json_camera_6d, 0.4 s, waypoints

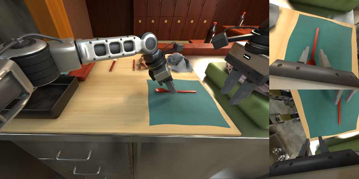R 256 14 303, 0 76 64, 3 -64 76, 30. L 153 -9 462, 57 64 50, -4 64 -77, 33. Base. Head 0 40. Camera 315, 0 -77 -64
{"right": {"position": [0.256, 0.014, 0.303], "rotation": [-1.000, -0.018, 0.024, 0.030, -0.644, 0.764], "gripper": 0.030}, "left": {"position": [0.153, -0.009, 0.462], "rotation": [0.817, -0.419, -0.396, -0.044, 0.640, -0.767], "gripper": 0.033}, "base": [0.000, 0.000, 0.000], "head": [-0.001, 0.697]}

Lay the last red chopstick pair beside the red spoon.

{"right": {"position": [0.256, 0.014, 0.303], "rotation": [-1.000, -0.018, 0.024, 0.030, -0.645, 0.764], "gripper": 0.030}, "left": {"position": [0.138, -0.035, 0.448], "rotation": [0.817, -0.438, -0.375, -0.009, 0.641, -0.768], "gripper": 0.033}, "base": [0.000, 0.000, 0.000], "head": [0.000, 0.697]}
